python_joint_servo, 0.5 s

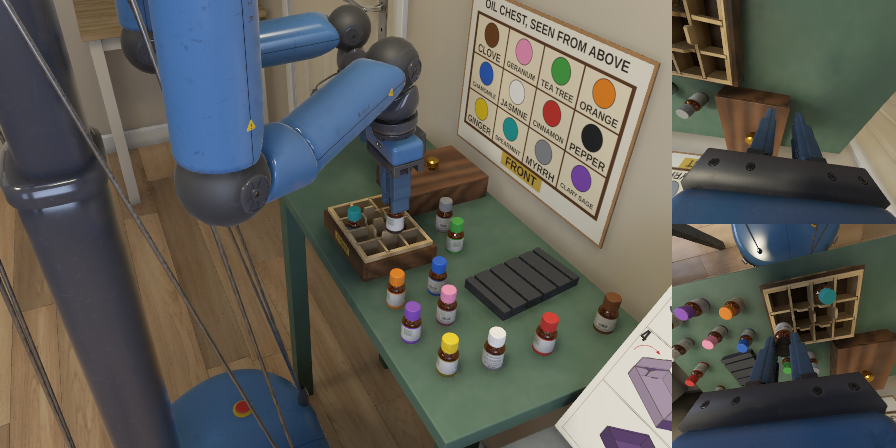R joints -30 -11 111 -2 -97 30, 345 -70 129, 7 0 -100, 0 100 0, 20. L joints -12 -11 107 -3 -85 12, 410 159 112, 21 0 -98, 0 100 0, 25. Torso joints 831. Base. Camera -34 -762 657, 30 75 -59, 92 -38 -1
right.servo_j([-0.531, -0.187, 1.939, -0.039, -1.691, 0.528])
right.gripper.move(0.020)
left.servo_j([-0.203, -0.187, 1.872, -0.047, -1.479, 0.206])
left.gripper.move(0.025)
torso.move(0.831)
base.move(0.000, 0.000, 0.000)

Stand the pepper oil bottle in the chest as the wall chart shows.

right.servo_j([-0.532, -0.187, 1.918, -0.035, -1.667, 0.530])
right.gripper.move(0.000)
left.servo_j([-0.201, -0.187, 1.871, -0.046, -1.479, 0.204])
